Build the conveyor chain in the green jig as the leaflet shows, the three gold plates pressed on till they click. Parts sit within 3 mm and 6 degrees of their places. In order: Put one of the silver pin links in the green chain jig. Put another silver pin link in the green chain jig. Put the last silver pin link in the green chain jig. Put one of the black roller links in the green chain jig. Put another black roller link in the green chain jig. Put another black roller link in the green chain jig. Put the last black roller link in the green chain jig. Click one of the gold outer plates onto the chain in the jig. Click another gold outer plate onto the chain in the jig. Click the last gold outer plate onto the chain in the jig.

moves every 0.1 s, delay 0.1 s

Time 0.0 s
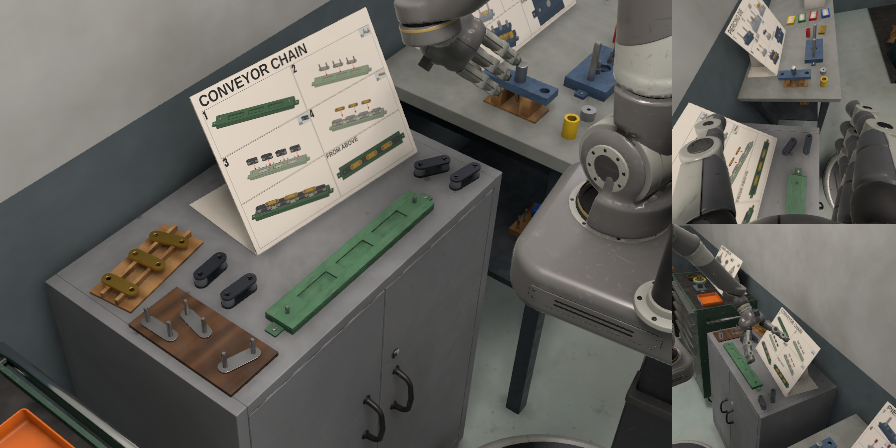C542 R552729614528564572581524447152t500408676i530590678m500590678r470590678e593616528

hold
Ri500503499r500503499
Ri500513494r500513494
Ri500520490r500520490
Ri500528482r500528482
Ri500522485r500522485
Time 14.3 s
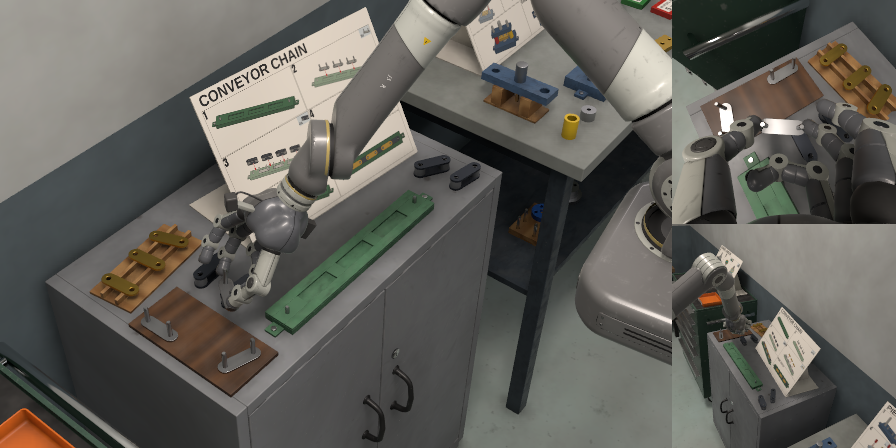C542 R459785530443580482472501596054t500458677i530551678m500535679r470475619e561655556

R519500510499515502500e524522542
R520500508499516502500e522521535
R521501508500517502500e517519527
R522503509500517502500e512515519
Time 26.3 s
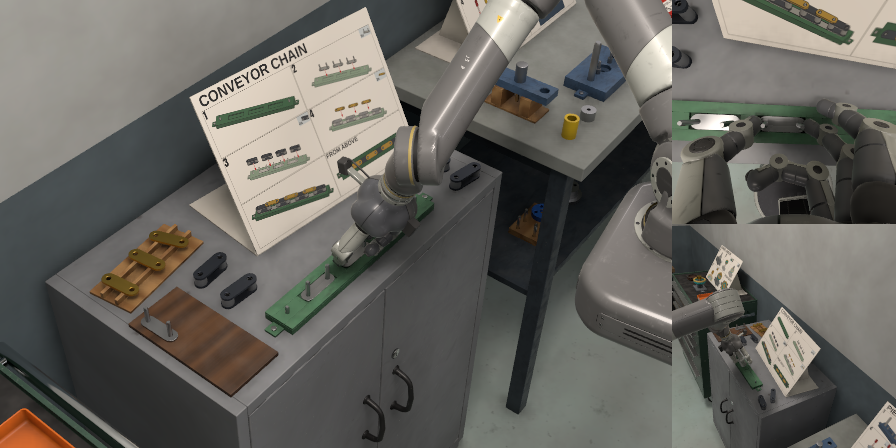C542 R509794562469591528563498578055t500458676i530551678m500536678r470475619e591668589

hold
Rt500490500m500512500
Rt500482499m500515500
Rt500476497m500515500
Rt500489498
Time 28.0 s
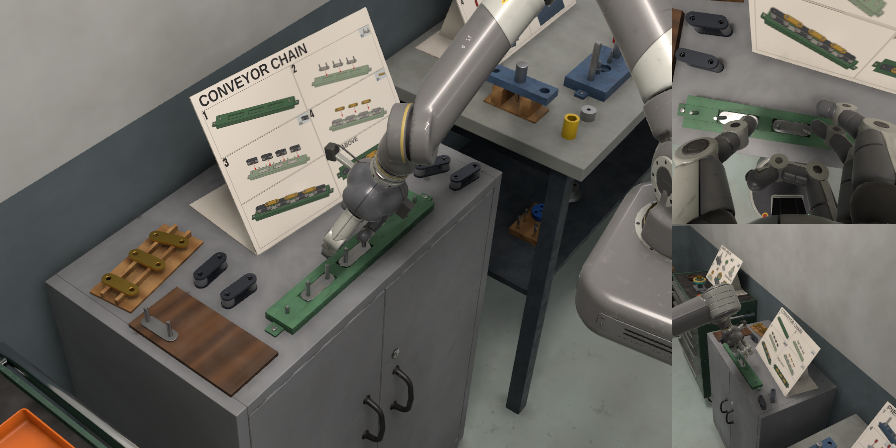C542 R502783558465591523550498586073t500450675i530551678m500547678r470475619e594664588

R468494484500482500500e489513503
R468495483499482500500e488515503
R468497484499482501500e487516503
R468497484499482501500e486518503
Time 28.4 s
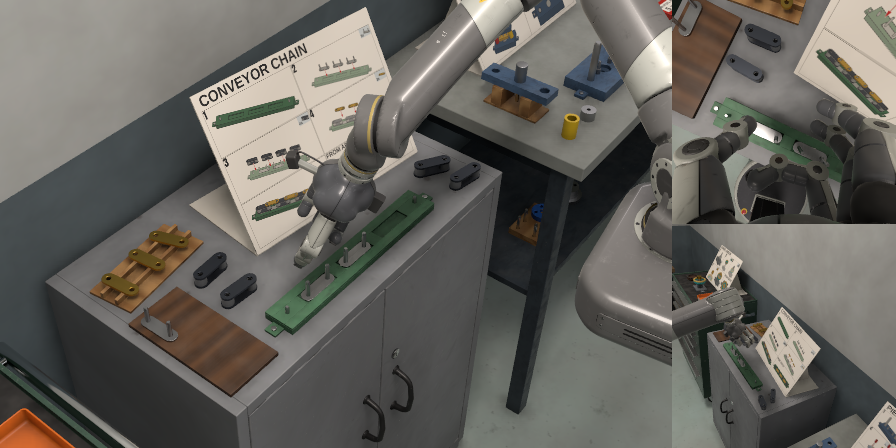C542 R488781551461591512524498597073t500450675i530551678m500547678r470475619e589669589

R468497484499482500500e485521503
R468498485500482500500e483522502
R468499485500482501500e482523501
R468499484499483501500e481524499
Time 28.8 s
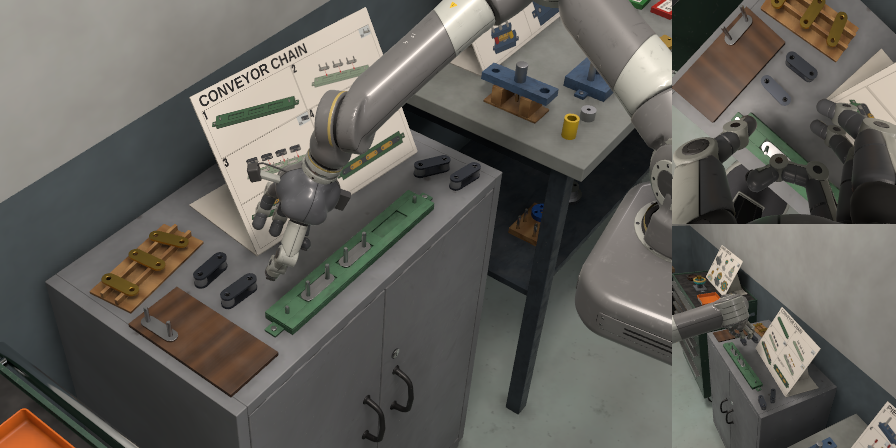C542 R473780543460591500496498600073t500450675i530551678m500547678r470475619e581677589

R468499484499483500500e480525497
R468499484500482500500e480526496
R468499484500482501500e477527493
R467500484500482501500e476527490
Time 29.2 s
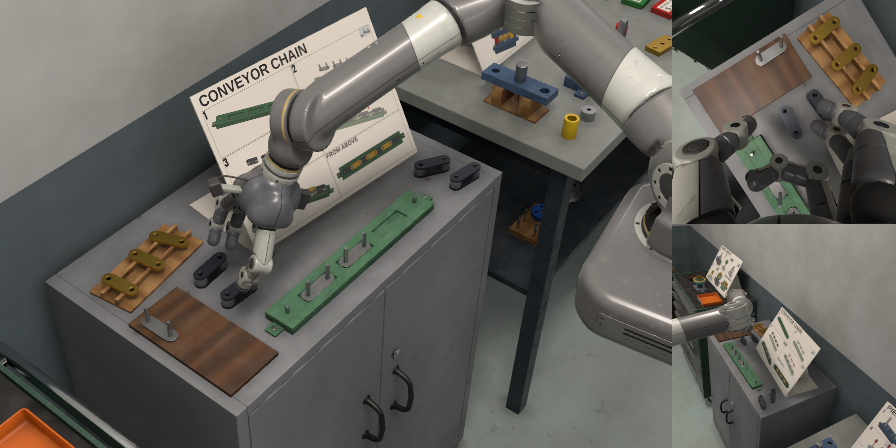C542 R459779536462592488469499595073t500450675i530551678m500547678r470475619e572689588

R467501484500483500500e474526486
R467501484500483500500
R467501484500482501500
R468503484500482501500
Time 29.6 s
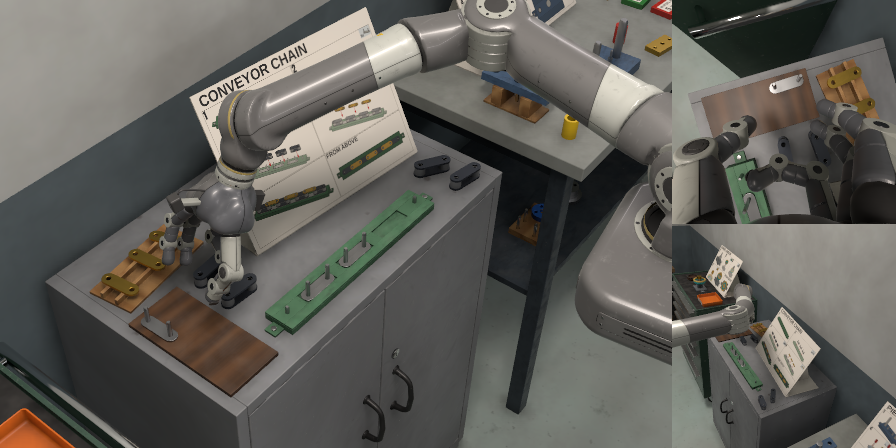C542 R444780528467592478444500583073t500450675i530551678m500547678r470475619e560700581

R468506484500483500500
R470508485500484500500
R478510489500487501500
R488511494500491501500
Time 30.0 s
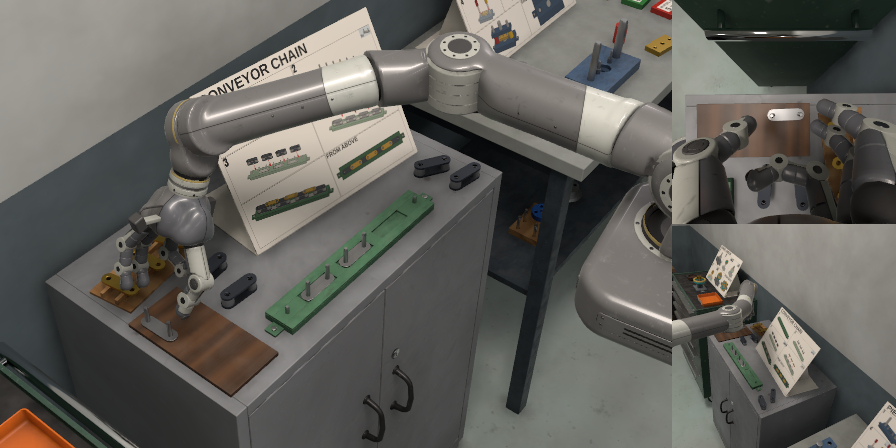C542 R431783521474592469424501565073t500450675i530551678m500547678r470475619e546711567

R496507499
hold
R500499500
hold
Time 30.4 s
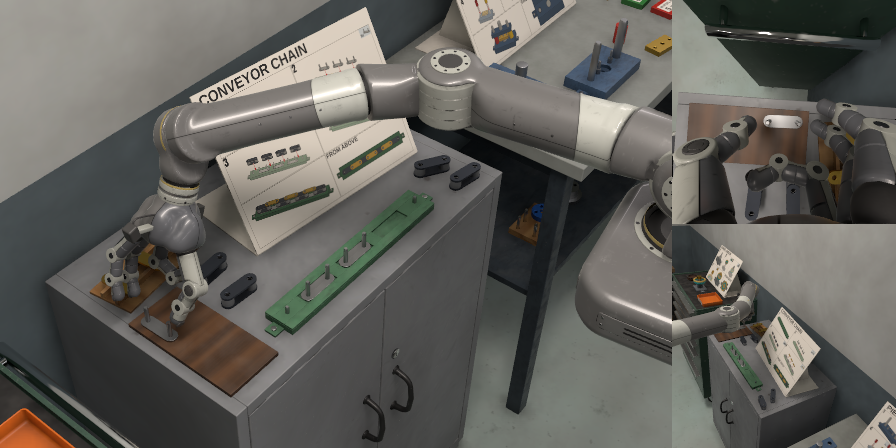C542 R429785520476591468421500561073t500450675i530551678m500547678r470475619e542714562

R500501500
R500509500
R500517500
R499518500500499500500
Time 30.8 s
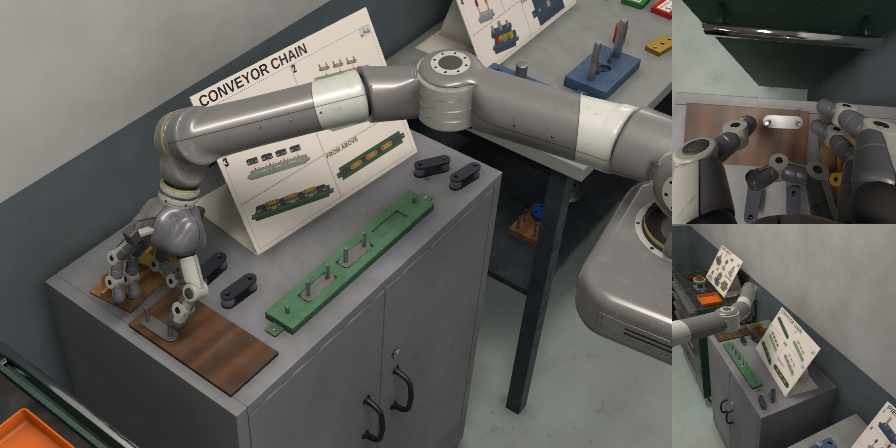C542 R429788520476591468421500561073t500450675i530551678m500547678r470475619e542715562

R499514501
R500510501
R501508500
hold
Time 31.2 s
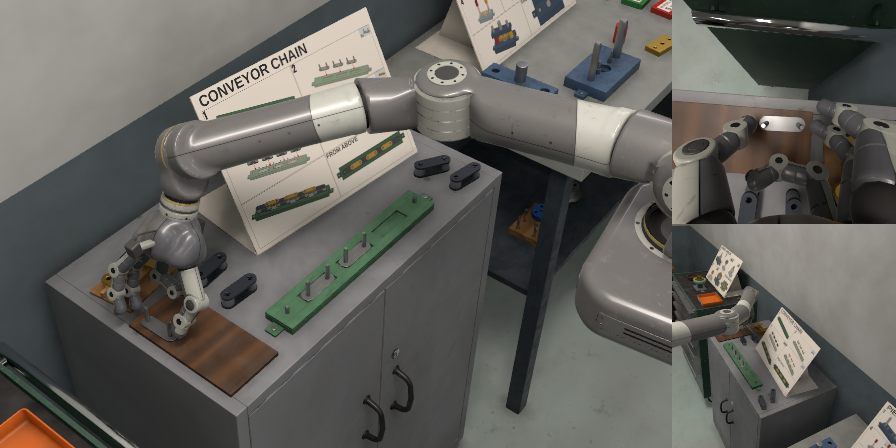C542 R429794520476591468420500560073t500450675i530551678m500547678r470475619e542719561

hold
hold
R500500501
Rt500509500m500490500
R500500500m500488500
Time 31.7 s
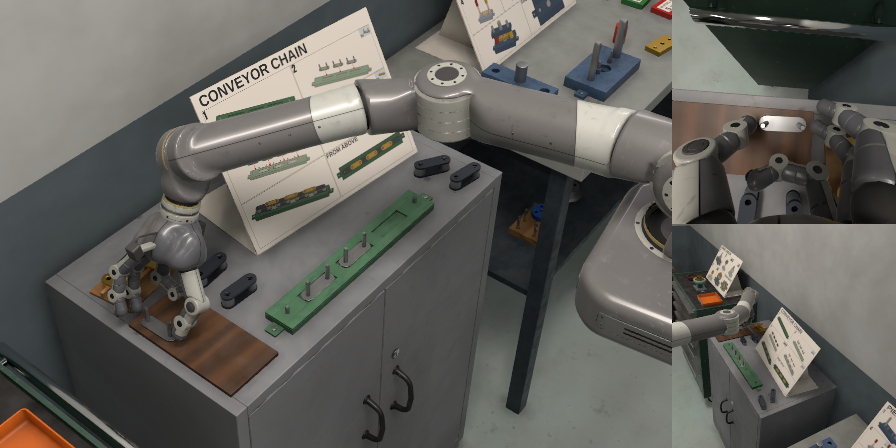C542 R429795520476591468420500560073t500450675i530551678m500547678r470475619e542719561

hold
Rm500494500
Rm500496500
Rt500504501m500494500
Rt500505501m500492500
Rt500507501m500491500
Rt500508500m500489499
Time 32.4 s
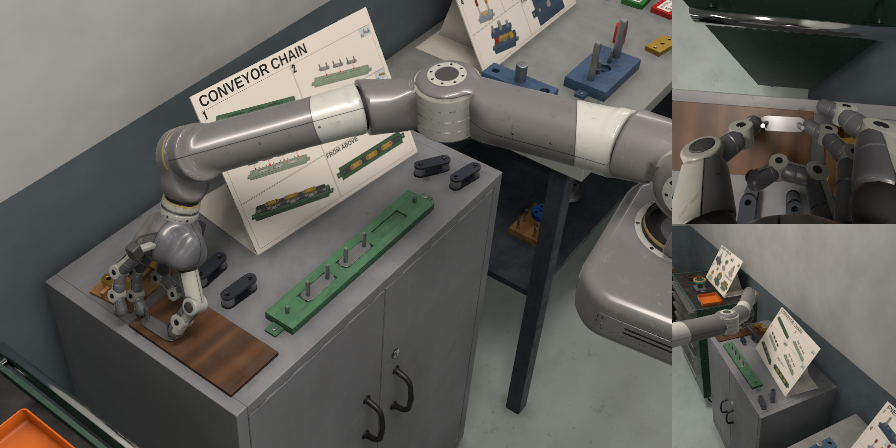C542 R429794520476591468420500560055t500458677i530551678m500536679r470475619e542719561

Rt500508499m500488498
Rt500508498m500487496
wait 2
R500492500
R500483500
R500474500
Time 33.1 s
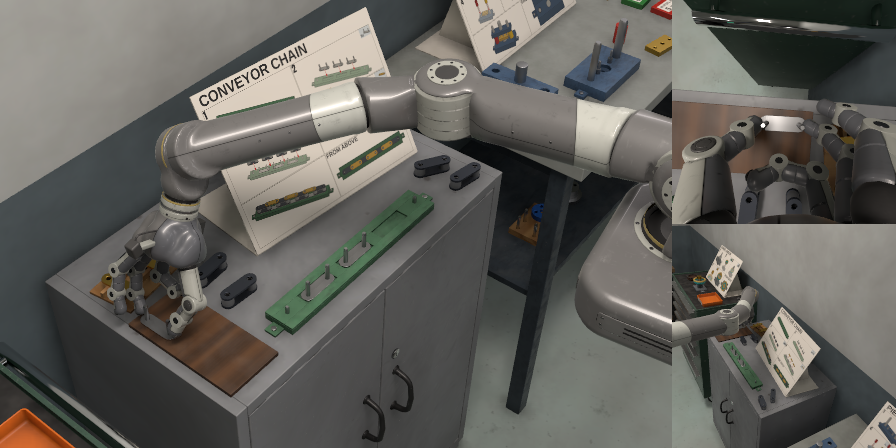C542 R428792520476591468420500560054t500459676i530551678m500536678r470475619e542719561

R501472500
R500481500
hold
hold
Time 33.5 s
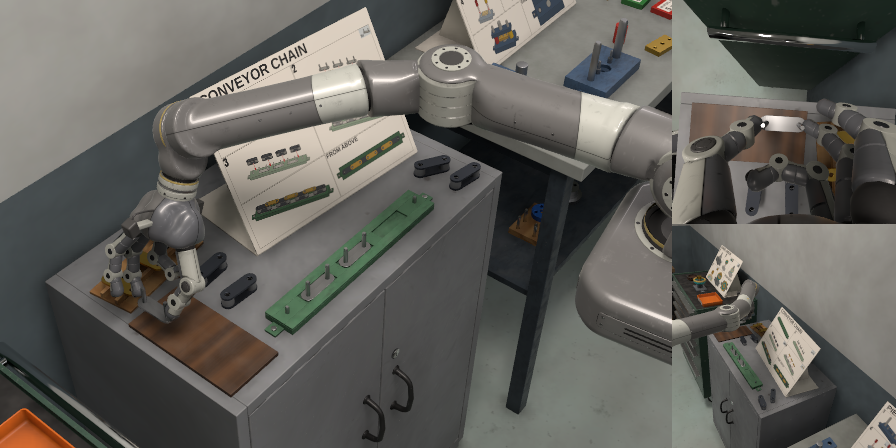C542 R429783520476591468420500560054t500459676i530551678m500536678r470475619e542713562

hold
R509498508500505500500
R520497516499510501500
R530497524498514501500e535492543
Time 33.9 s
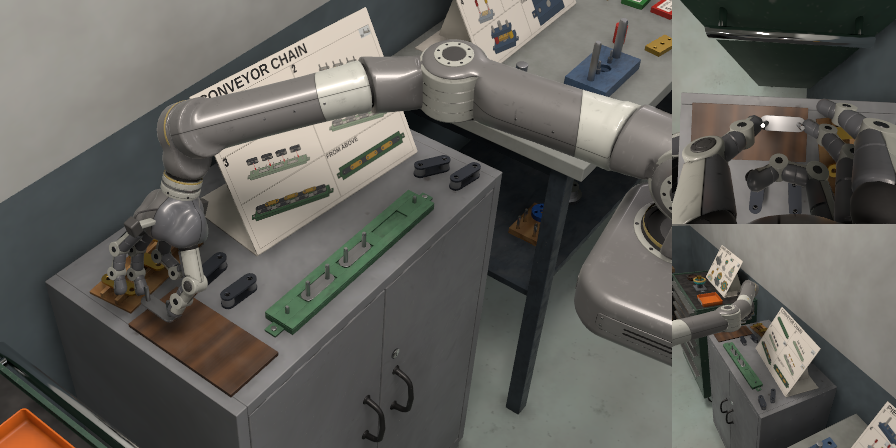C542 R431783522474591469424500564054t500459676i530551678m500536678r470475619e544712564

R537497528498517501500
R539497528499518501500
R540498528499517500500
R539498528498517500500
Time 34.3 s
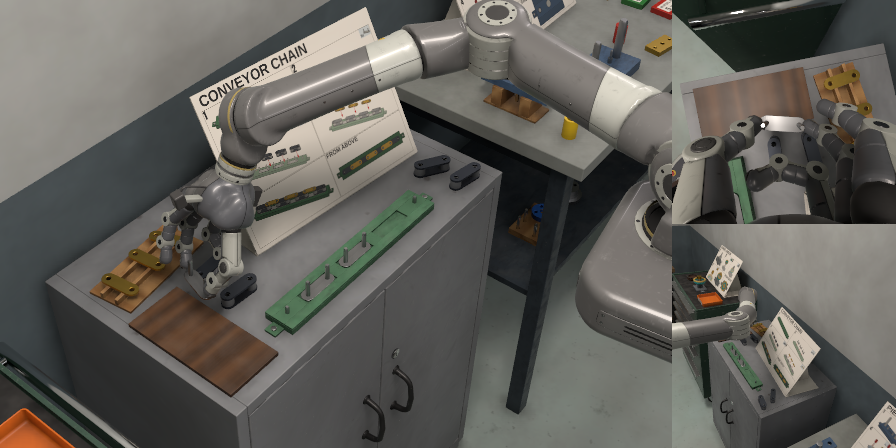C542 R447782534464590476443500582054t500459676i530551678m500536678r470475619e561706583

R539499528498518501500e542480524
R540499527499518501500e542479520
R540498527499518500500e539477515
R540499527499518500500e539475512
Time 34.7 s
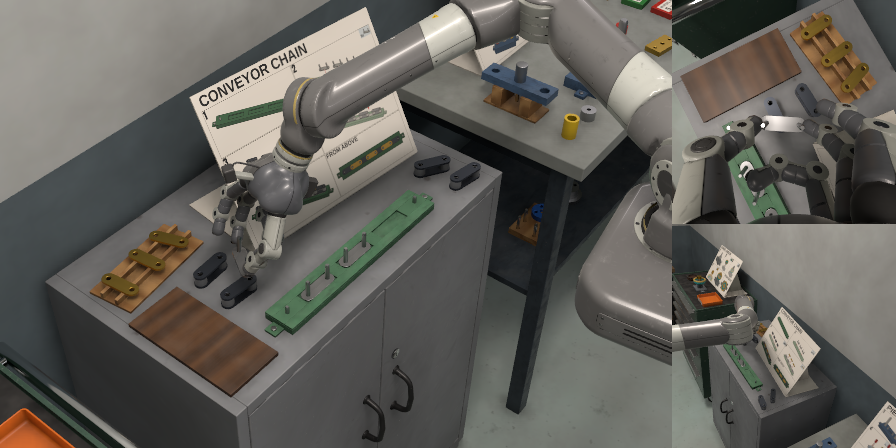C542 R465781547457589485468500595054t500459676i530551678m500536678r470475619e580696594

R540500526499518501500e538476509
R540499525499518501500e536477506
R540499524500518501500e535479504
R541500524500518501500e535482502
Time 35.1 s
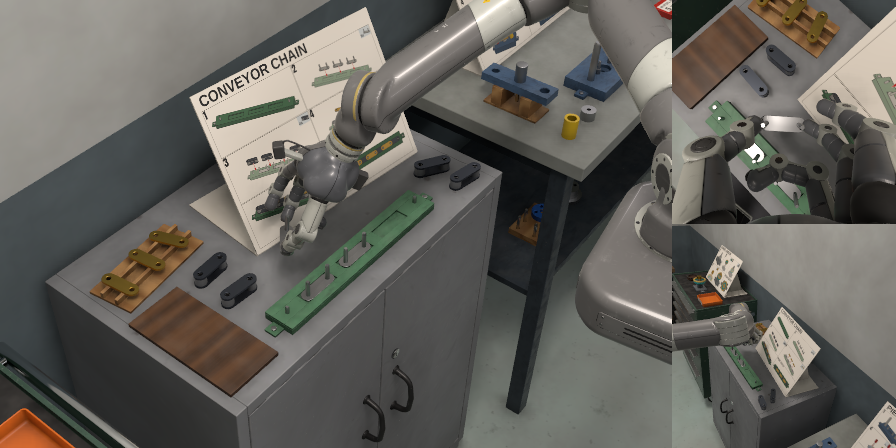C542 R483781559452588497497502600054t500459676i530551678m500536678r470475619e598685599

R541501524500518501500e535484501
R542501523500518501500e534486500
R542501521500518501500e533489499
R542502520500519501500e531492499
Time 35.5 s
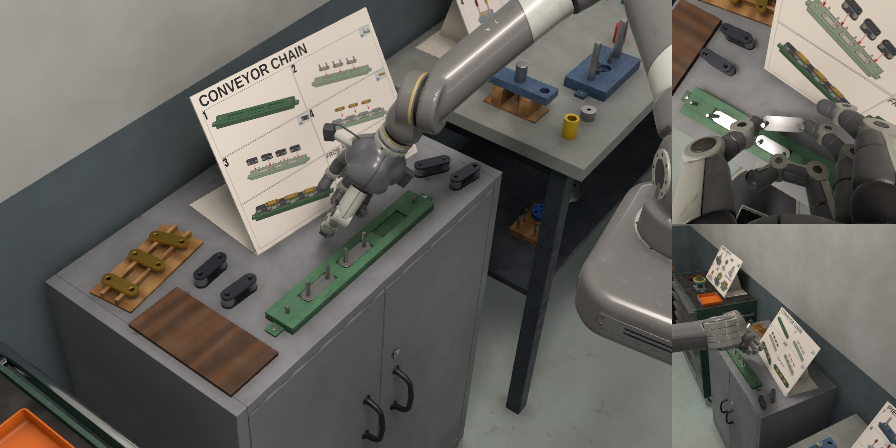C542 R502781570451586511525502597054t500459676i530551678m500536678r470475619e614678600

R542504520500519501500e529495498
R541509518500518501500e527500499
R538514515501517501500e522507501
R526517510501514500500e509512504
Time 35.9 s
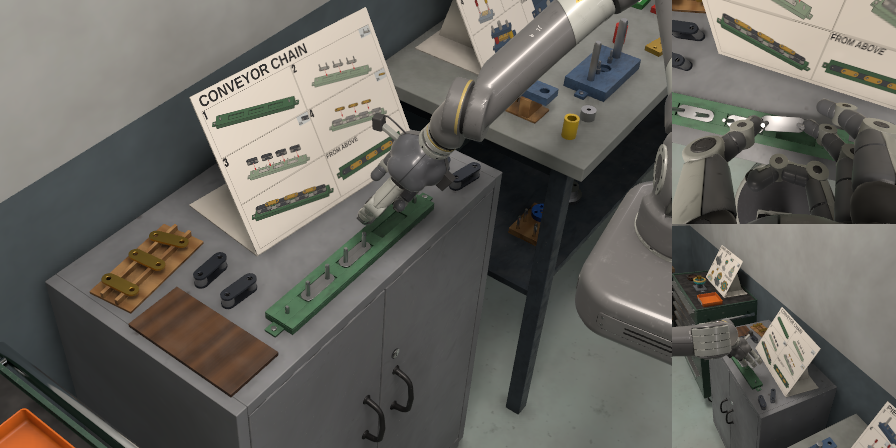C542 R520784579454585524551503586054t500459676i530551678m500536678r470475619e629677599

R513518504500510500500
R504512501500505500500
hold
hold
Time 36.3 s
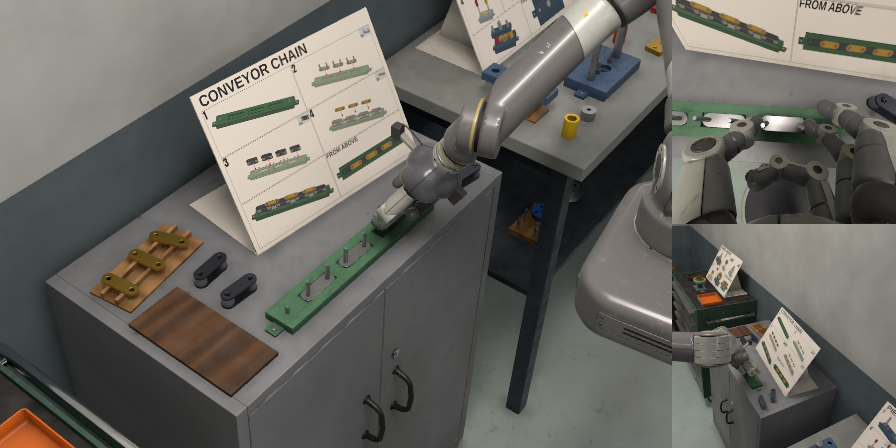C542 R526790581456585530561504579054t500459676i530551678m500536678r470475619e631682601

hold
R500504500
R500507500500500501500
R500506500
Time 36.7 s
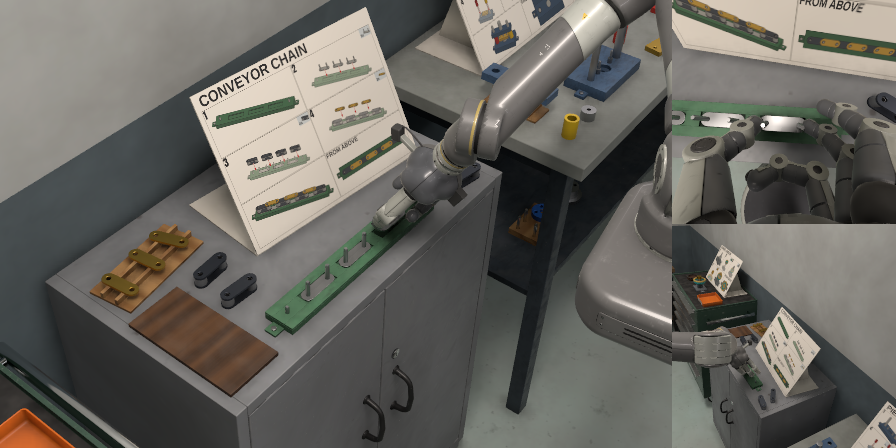C542 R526792581456585530561504579054t500459676i530551678m500536678r470475619e631684602

R500505500
R501503500
R502501500500500499500
R501501501498500496500
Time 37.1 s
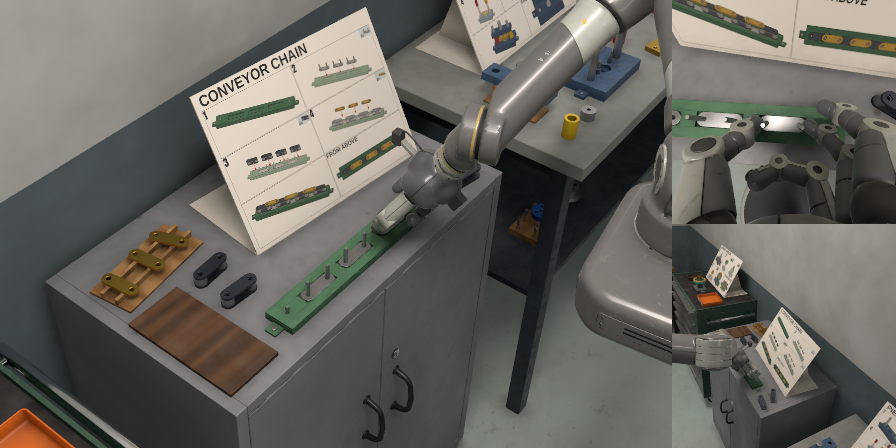C542 R526793581456585530561504579054t500459676i530551678m500535678r470475619e631685602

R498501502497500492500
R497501502497500491500e480484495
R497501501497500492500t500502499m500499500
R498500500t500503498
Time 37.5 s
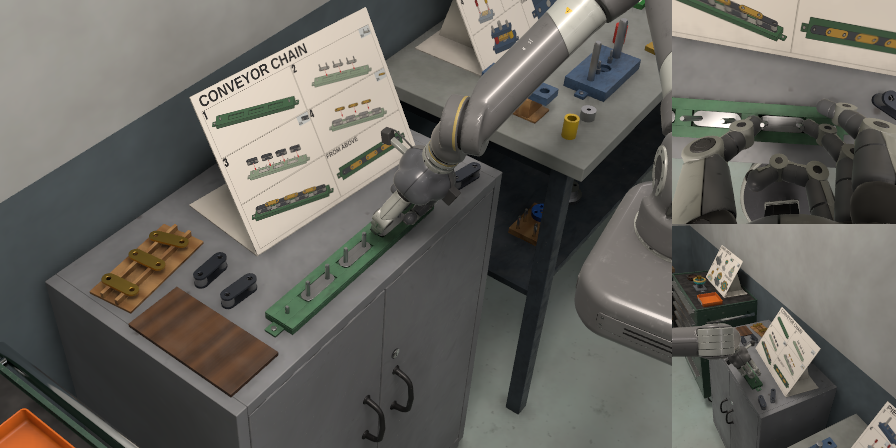C542 R525794581465590526561500579054t500458676i530551678m500535678r470475619e625679601

Rt500504498
R500500500t500506498m500496500
Rt500506499m500494499
Rt500491500m500509500
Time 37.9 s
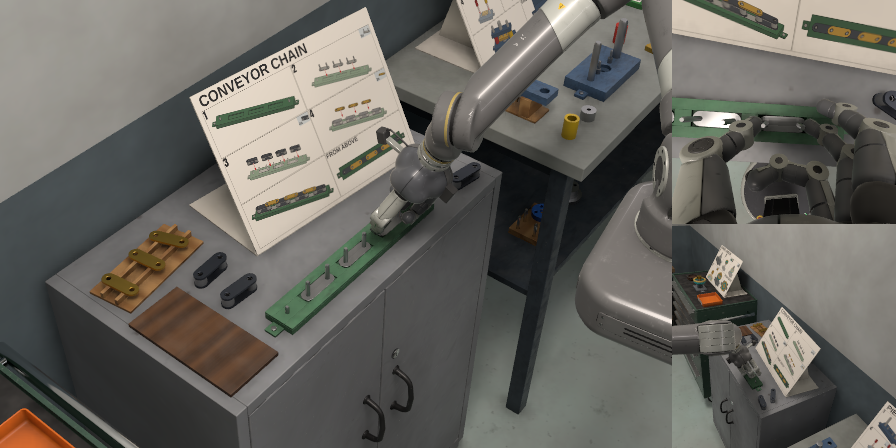C542 R525794581467591525561500579055t500459675i530551678m500537679r470475619e623678600

Rt500479499m500515500
Rt500471498m500517500
Rt500482499
R500500500t500498500m500503499
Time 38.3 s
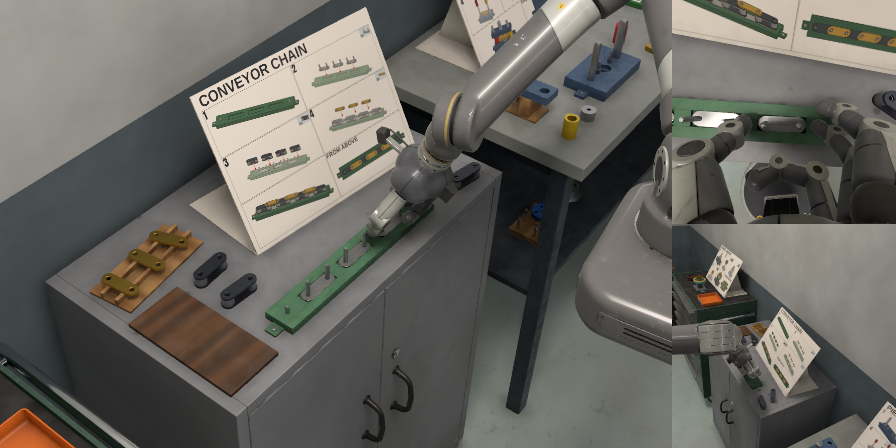C542 R525794581467591526561500579092t500437674i530551678m500552679r470475619e623678600

Rt500509502m500499500
Rt500515502m500497500
Rt500508501
Rt500503500
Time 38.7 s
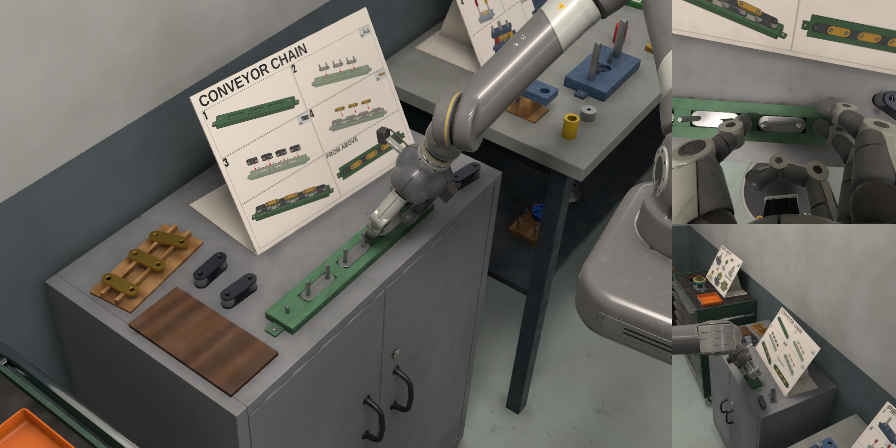C542 R525794581467591526561500579082t500446676i530551678m500551678r470475619e623678600

Rt500499500
Rt500498500
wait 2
R500488500
R498477498500498500500e505481492
R488481492500492500500e500491496
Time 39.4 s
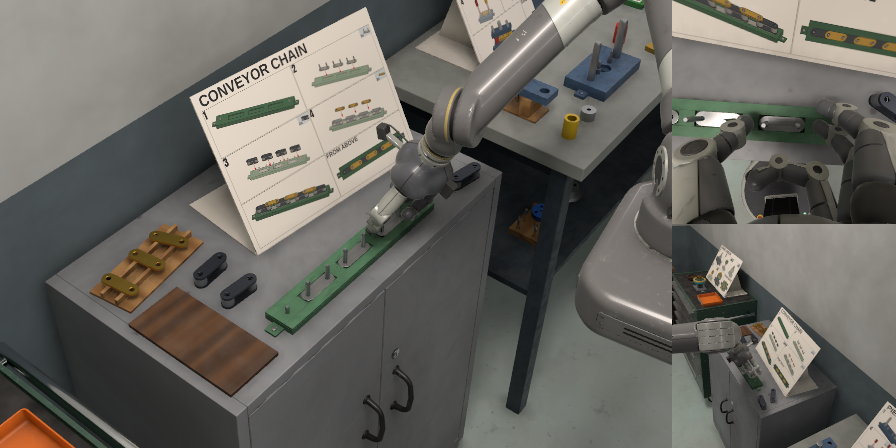C542 R525790581467591525561500579081t500446676i530551678m500550678r470475619e623676599

R478490487500485500500e493503501
R472496485500482501500e489509503
R472498484500482501500e488511504
R473499482500482502500e487512504
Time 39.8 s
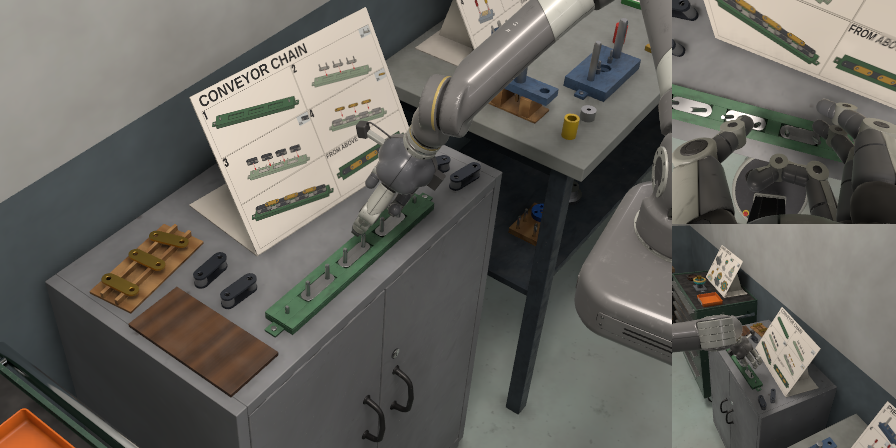C542 R515786575462591518541500591081t500446676i530551678m500550678r470475619e621675599

R473500483501482502500e486513504
R472500484500482502500e486514504
R472500484500482501500e485515504
R473500484500482501500
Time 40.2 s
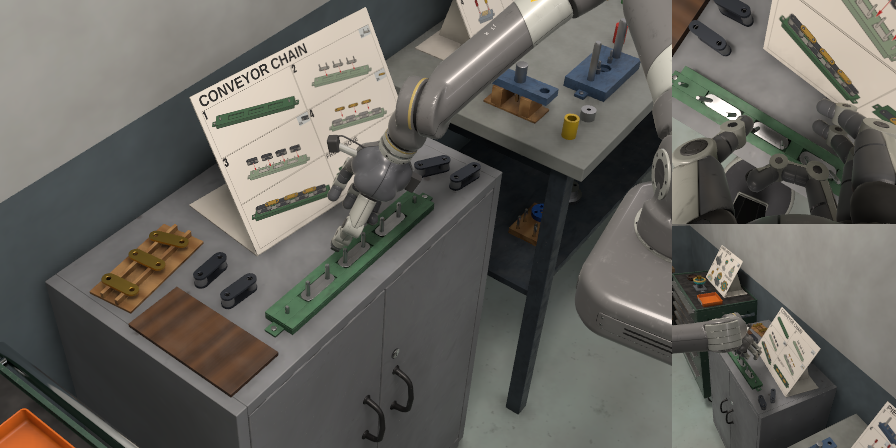C542 R502786567457590507514500599081t500446676i530551678m500550678r470475619e614680600

R473501483500482502500
R472501484500482502500e484519503
R472501484499482502500
R472501484499482502500
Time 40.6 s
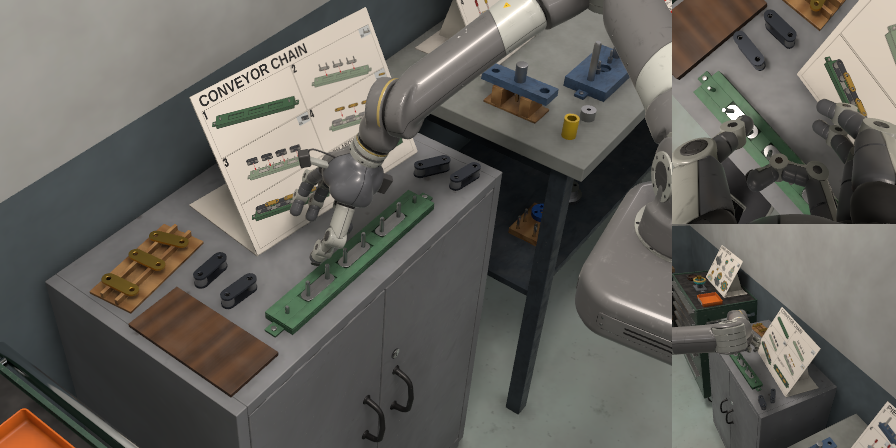C542 R490786560455589494486500599081t500446676i530551678m500550678r470475619e606687601

R472501483499482502500
R472501483499482501500e479524499
R472501484500482501500e478528498
R472502484500482502500
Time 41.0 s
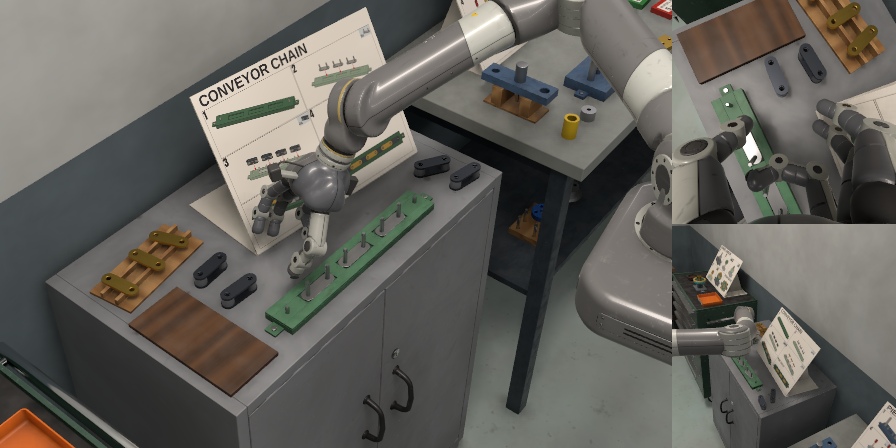C542 R477787552457588480459500591081t500446676i530551678m500550678r470475619e596697601

R472503484499482502500
R472503484499482501500
R473504484499483501500
R479506488500486501500
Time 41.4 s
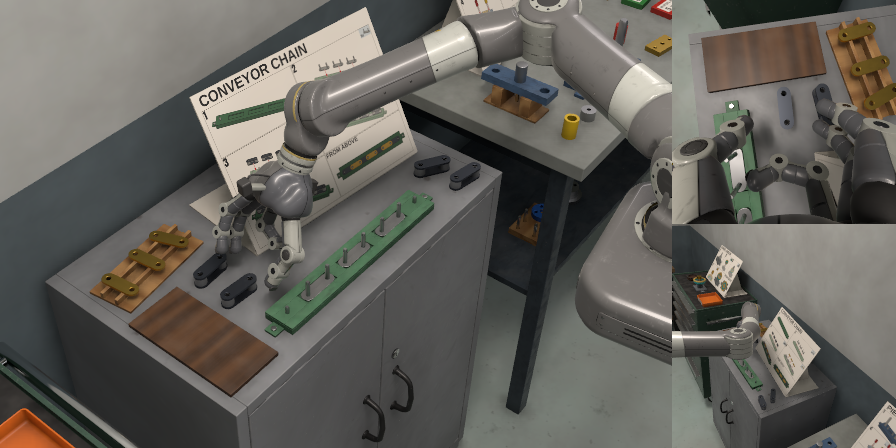C542 R465788544463587468435501576081t500446676i530551678m500550678r470475619e584709598

R486505492500491501500
R494503497500496501500
hold
hold
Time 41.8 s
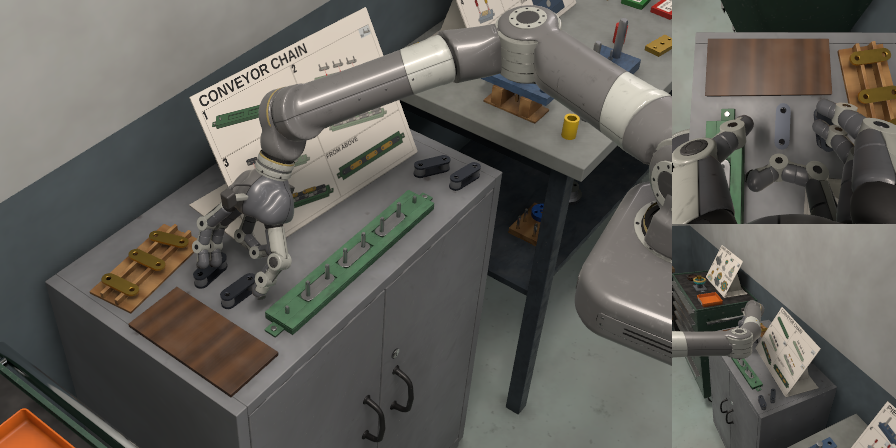C542 R459790541467587463426500567081t500446676i530551678m500550678r470475619e576715594

hold
Rt500511500i500490500m500488500
Rt500521500i500488500m500484500
Ri500489500m500485500
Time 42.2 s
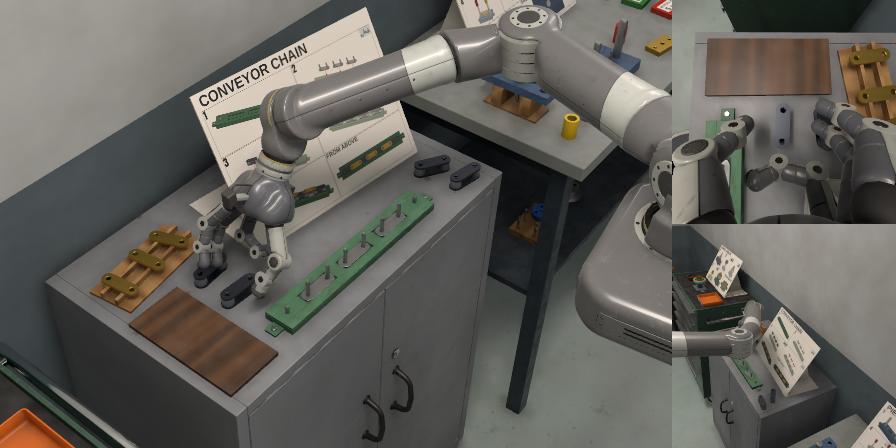C542 R459790541466587463426500568073t500449676i530547678m500546679r470475619e576715594

Rm500488500
hold
hold
Rt500502500
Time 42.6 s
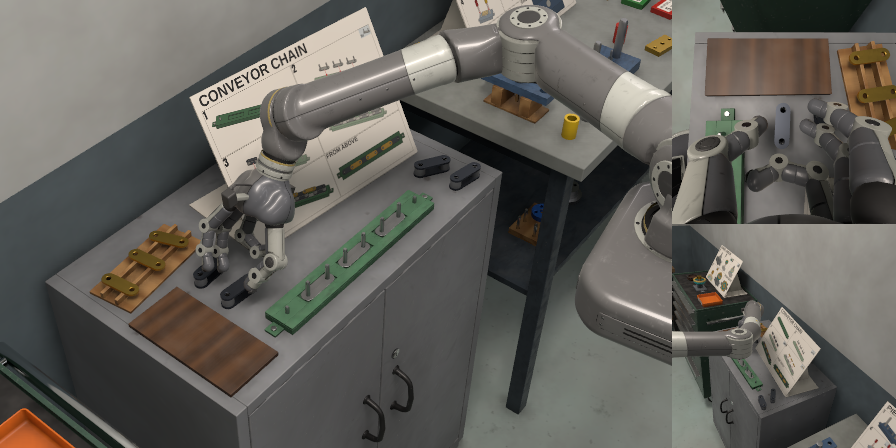C542 R459790541466587463426500568042t500466676i530539678m500531679r470475619e576715594

hold
hold
R500508500
R500516500
R500518500
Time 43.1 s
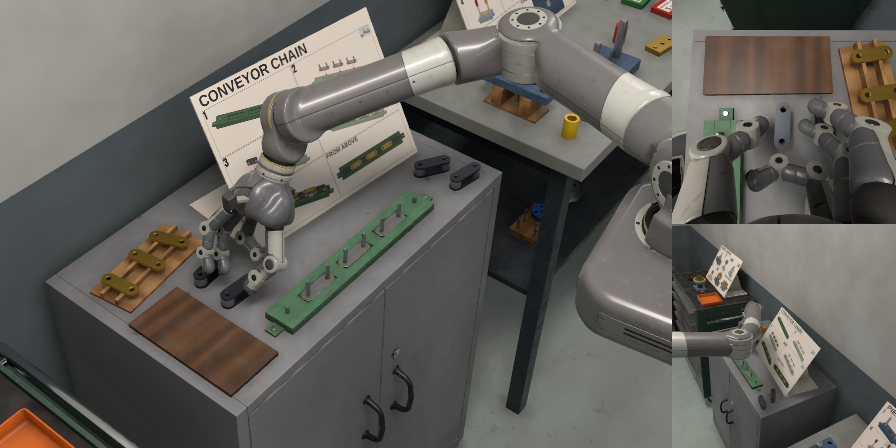C542 R460792541466587463426500568040t500467676i530539678m500530679r470475619e576715594

R500514500
R500510500
R500507500
R500504500
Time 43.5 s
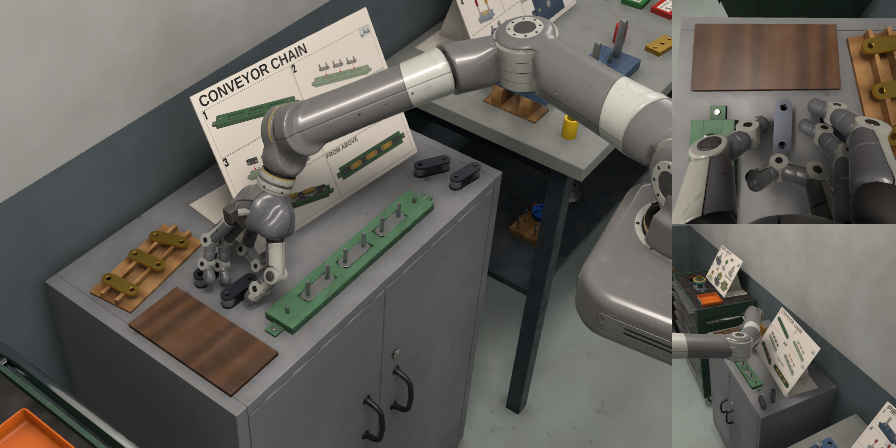C542 R459798541466587463426500568040t500467676i530539678m500530679r470475619e576719593

hold
hold
Rt500506500m500489501
Rt500518499
Rm500489500
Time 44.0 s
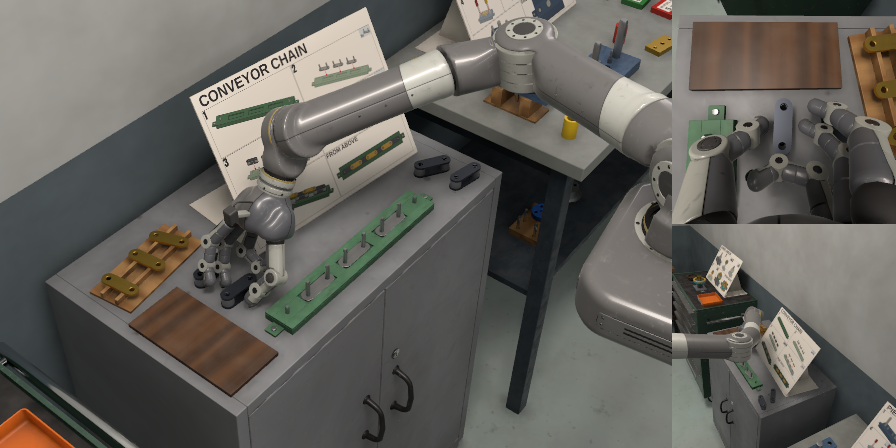C542 R459799541466587463426500568038t500468676i530539678m500529679r470475619e576719593

Rm500487498
Rt500509499m500486497
Rm500485496
Rm500484495
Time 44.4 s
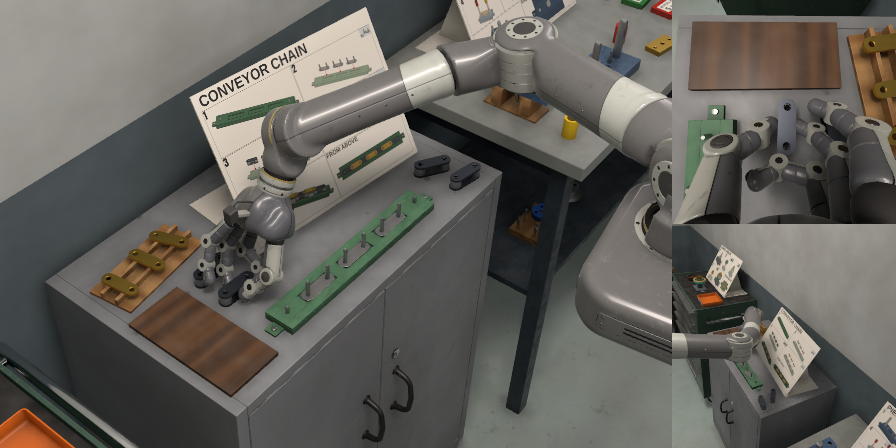C542 R459799541466587464426500568016t500481676i530539678m500520680r470475619e576719593

Rm500482493
Rm500482493
Rm500482493
Rm500482493
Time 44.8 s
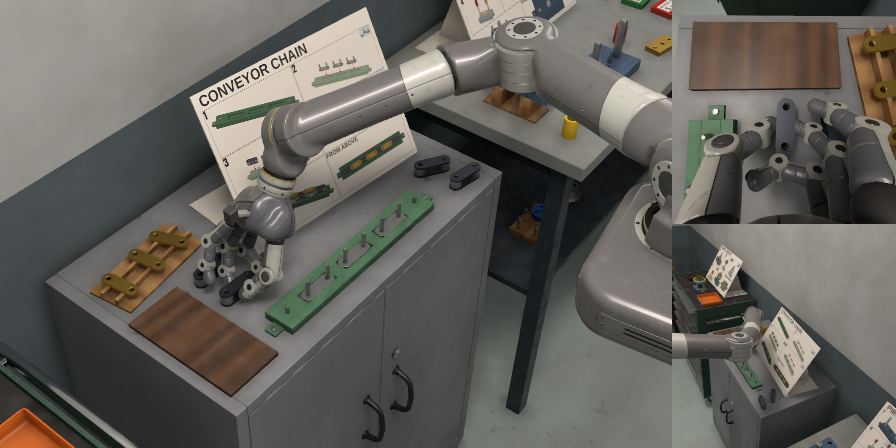C542 R459799541466587463426500568012t500482676i530539678m500517679r470475619e576719593

hold
R500499499
R501493499
R500485500e501495501
R500476501
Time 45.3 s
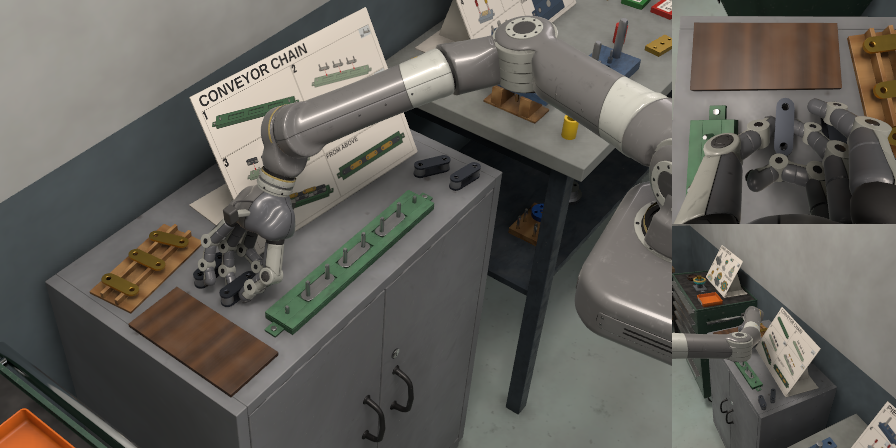C542 R460797541466587463426500568011t500480677i530539678m500515679r470475619e576718594

R500473500
R500482500
hold
hold
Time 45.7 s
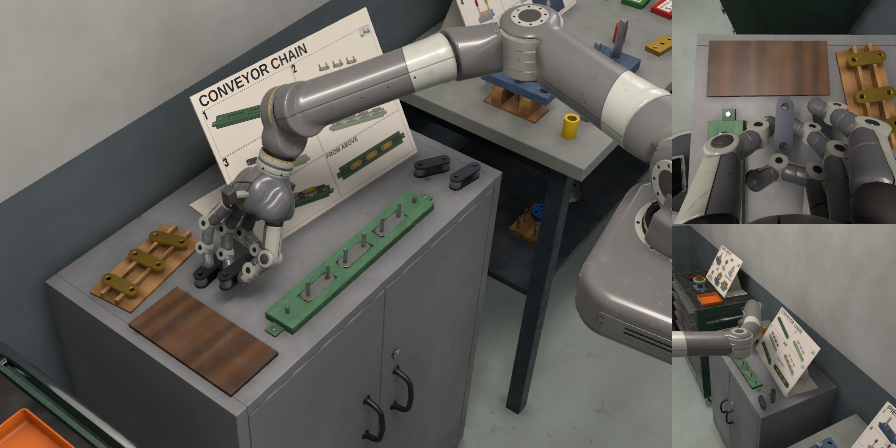C542 R460788541466587464426500568011t500480677i530539678m500515679r470475619e577714594

R508494497
R518489494501499501500
R528489491501497502500
R536493488501496502500
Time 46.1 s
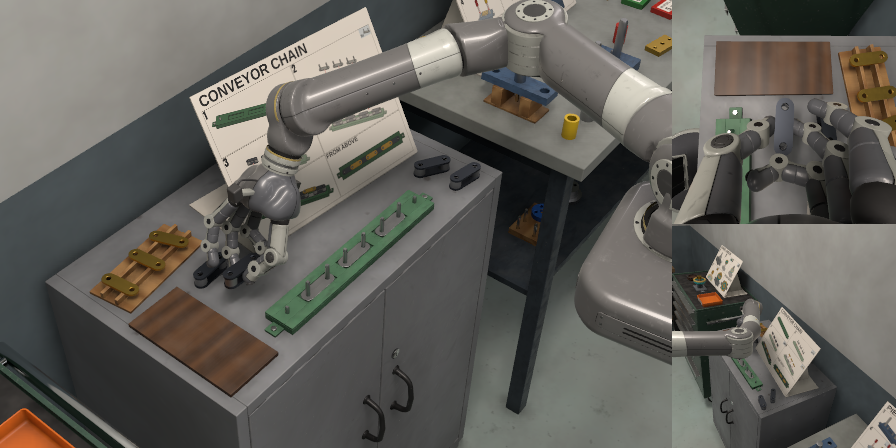C542 R463786540466587464426499567011t500480677i530539678m500515679r470475619e580711596

R539496487502496502500e529495512
R538499487502496502500e527496510
R529503490e520498507
R518506494500498500500
